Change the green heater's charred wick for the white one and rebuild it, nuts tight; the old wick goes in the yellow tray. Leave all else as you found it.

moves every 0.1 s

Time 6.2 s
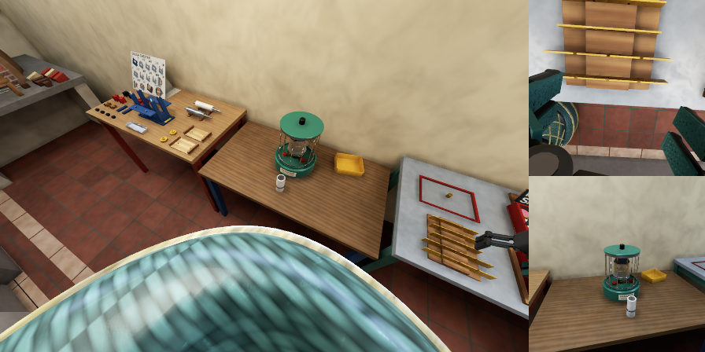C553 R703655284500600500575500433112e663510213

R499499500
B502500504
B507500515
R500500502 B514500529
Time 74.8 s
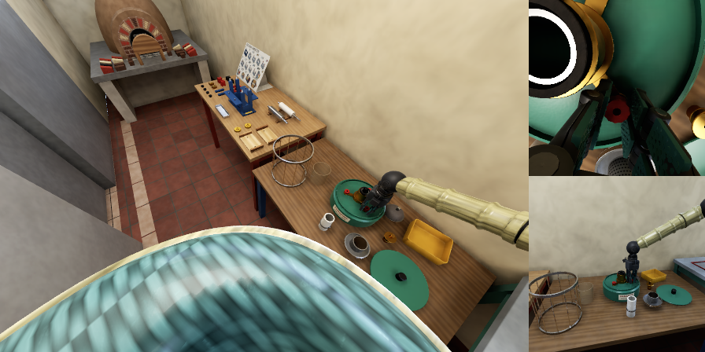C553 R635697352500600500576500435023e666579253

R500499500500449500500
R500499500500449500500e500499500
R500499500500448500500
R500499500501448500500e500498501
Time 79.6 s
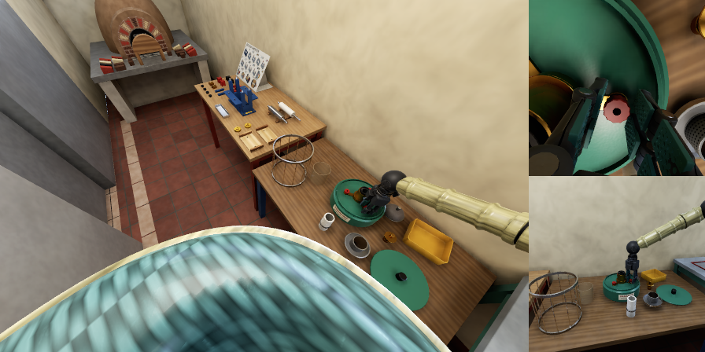C553 R635697351500600500470500405033e666581252

R500499500500501500482
R500500499500475500500e500500500
R500499500501457500500
R500500500500449500500e500499500
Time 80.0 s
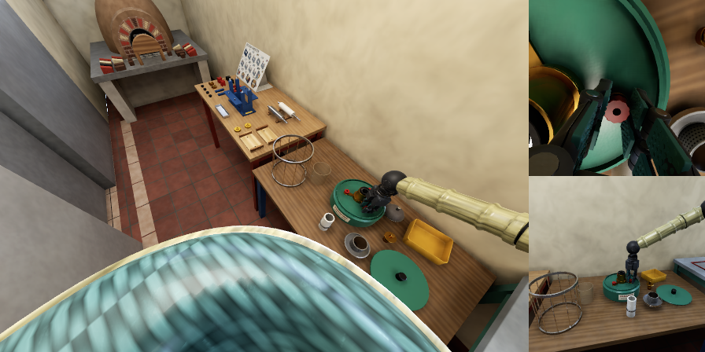C553 R636697351500600500498500400023e666581252

R500500500500448499500
R500500500500449500500e500498500
R500500500500449500500
R500500500500449500500e500498500
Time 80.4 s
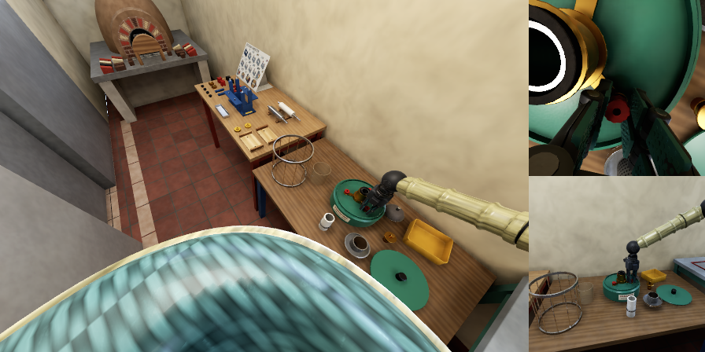C553 R636697352500600500569500428022e666580253

R500500500500448500500
R500500500501449500500e500497501
R500500500501449500500e501499498
R500500500500449500500e500500500
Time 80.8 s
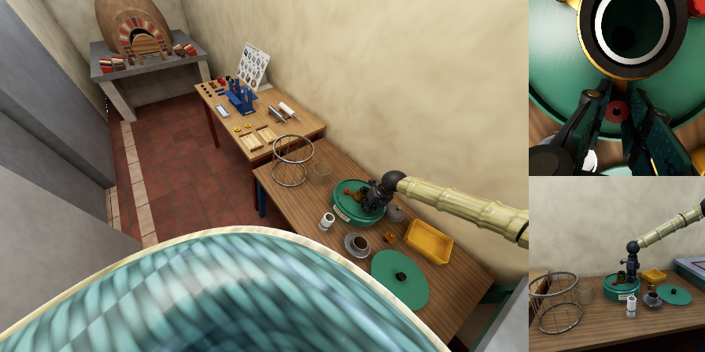C553 R636696352500600500600500498022e666579253

R500500500500449500500e500499500
R500500500501449500500e500500500
R500500500500448500500
R500500500500449500500e500498500
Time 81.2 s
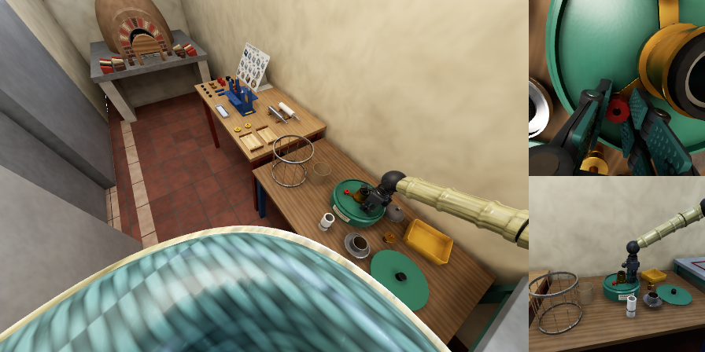C553 R635697352500600500573500569022e665578254

R500500500501449500500
R500500500500448500500e500500500
R500500500500449500500
R500500500501449500500e501500498
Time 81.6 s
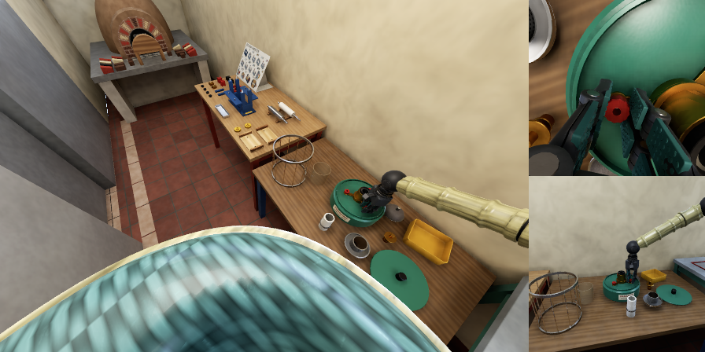C553 R635697352500600500503500600022e665577254

R500499500500449500500
R501499500500448500500e500500500
R500498500501448500500
R500497500501450500500e501498498
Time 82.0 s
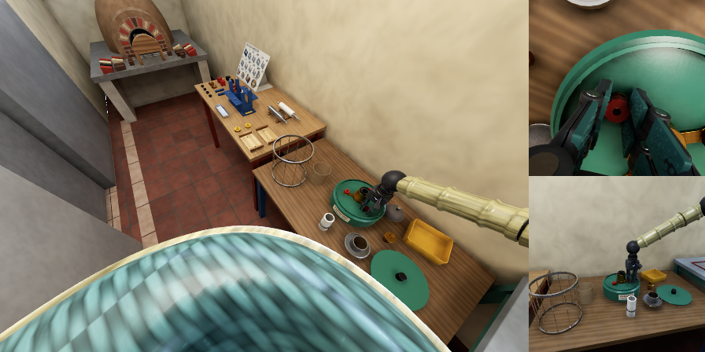C553 R635697351500600500432500573022e665577254

R500496500500450500500e501499498
R500495500500448500500e501498498
R500495500501449500500e501497498
R500495500500466500500
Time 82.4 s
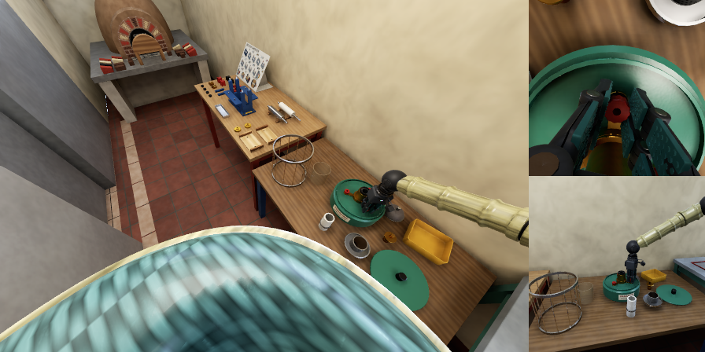C553 R635696351500600500400500505022e665576254

R499499500500487500500
hold
R500500500
hold
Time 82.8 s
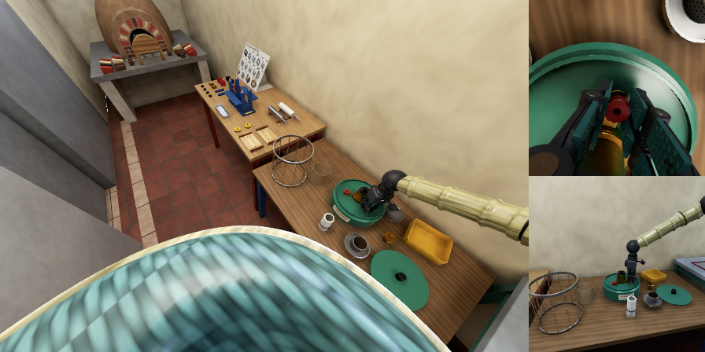C553 R635696352500600500400500494022e665576254

hold
hold
hold
hold
R501491500500505500500
